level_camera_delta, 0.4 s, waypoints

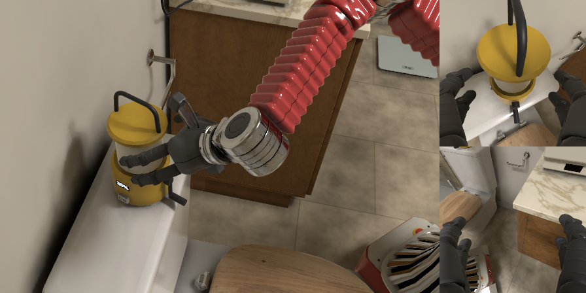R 598 636 1137, -78 58 -22, -25 3 97, 126, tips 18 -74 147, 18 74 147, -18 74 147, -18 -74 147. L -64 643 562, -60 64 48, 63 0 78, 115, tips 18 66 147, 18 -65 147, -18 -65 147, -18 65 147. Camera 1609, 5 75 66, 100 -6 0

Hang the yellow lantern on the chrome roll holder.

R500500500 L466504528500500500490t500495500i500506500m500506500r500494500
